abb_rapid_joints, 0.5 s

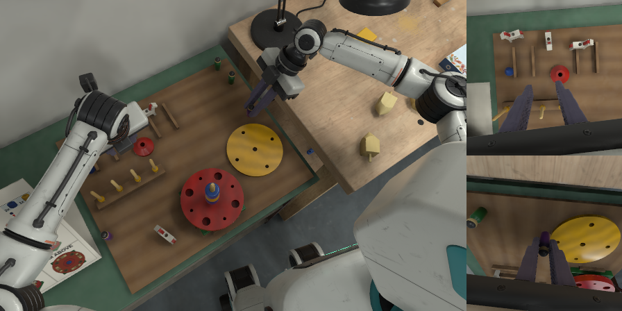R joints 87 16 -92 61 112 -72 119, 557 2 74, -8 45 -89, -98 -19 0, 19. L joints 110 61 -105 101 87 -83 60, 516 349 153, 24 9 -97, 34 -94 0, 43. Torso joints 338. Base. Camera 177 234 871, 31 -17 -94, -31 -95 7
T_ROB_R: MoveAbsJ [86.9,16.3,-91.9,61.0,112.1,-71.8,119.1], vmax, fine, tool0;
T_ROB_R: g_MoveTo 18.6;
T_ROB_L: MoveAbsJ [110.5,60.6,-105.5,101.3,87.4,-83.0,60.1], vmax, fine, tool0;
T_ROB_L: g_MoveTo 42.9;
Set_torso [337.8];
Set_base [0.0,0.0,0.0];

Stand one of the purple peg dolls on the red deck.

T_ROB_R: MoveAbsJ [88.9,11.1,-90.7,75.5,114.5,-78.5,110.8], vmax, fine, tool0;
T_ROB_R: g_MoveTo 8.7;
T_ROB_L: MoveAbsJ [110.2,60.6,-105.6,101.5,87.1,-82.7,60.3], vmax, fine, tool0;
Set_torso [340.8];
